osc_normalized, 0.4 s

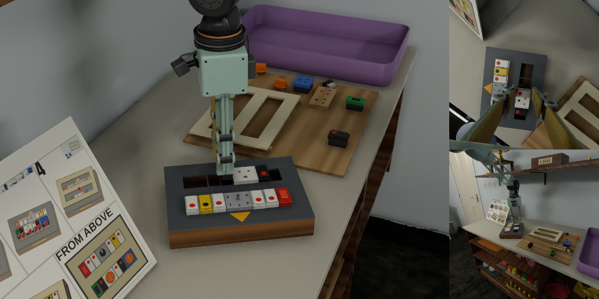R 1013 74 105, -1 -1 -100, 53 -85 0, 45. Base. Camera 614 936 758, 35 -75 -56, -91 -41 -1

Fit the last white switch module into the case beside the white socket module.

[0.001, -0.002, -0.057, 0.000, 0.000, -0.013, 0.59, 0.000, 0.000, 0.000]
